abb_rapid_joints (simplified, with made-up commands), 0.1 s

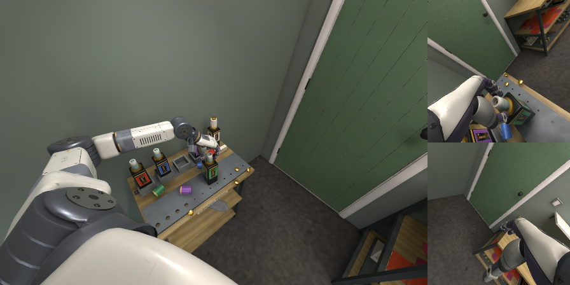R joints -2 142 -33 122 -32 7 163, 427 -456 392, 0 0 -100, 100 0 0, 96, tips 15 -12 123, 21 106 124, 4 106 125, -13 107 122, -28 104 102. L joints 31 67 -43 105 77 -49 -14, 512 313 209, 0 0 -100, -76 64 0, 35, tips 15 -22 124, 23 -71 125, 6 -71 125, -10 -40 66, -21 -39 60. Torso joints 850. Base. Head 32 44. Camera 119 44 766, 61 38 -69, 53 -85 0
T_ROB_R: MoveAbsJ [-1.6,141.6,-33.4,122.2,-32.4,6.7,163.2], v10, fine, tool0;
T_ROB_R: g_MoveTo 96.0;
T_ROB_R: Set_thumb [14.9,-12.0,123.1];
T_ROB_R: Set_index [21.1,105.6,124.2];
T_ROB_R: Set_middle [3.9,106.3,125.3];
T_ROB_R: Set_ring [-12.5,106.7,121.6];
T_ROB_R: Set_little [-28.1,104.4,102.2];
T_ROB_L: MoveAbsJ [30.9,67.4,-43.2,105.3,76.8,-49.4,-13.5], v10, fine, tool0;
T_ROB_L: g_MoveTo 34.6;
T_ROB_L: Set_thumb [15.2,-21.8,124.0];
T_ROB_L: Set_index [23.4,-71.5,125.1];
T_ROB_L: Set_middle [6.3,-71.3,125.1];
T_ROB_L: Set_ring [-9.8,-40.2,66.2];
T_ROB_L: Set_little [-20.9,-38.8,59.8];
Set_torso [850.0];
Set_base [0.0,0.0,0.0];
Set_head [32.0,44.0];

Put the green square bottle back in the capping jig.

T_ROB_L: g_MoveTo 26.7;
T_ROB_L: Set_thumb [15.1,-25.0,124.0];
T_ROB_L: Set_index [23.5,-68.3,125.1];
T_ROB_L: Set_middle [6.3,-66.3,125.1];
T_ROB_L: Set_ring [-9.9,-40.2,66.3];
T_ROB_L: Set_little [-20.6,-38.9,59.9];
Set_base [0.0,0.1,0.0];
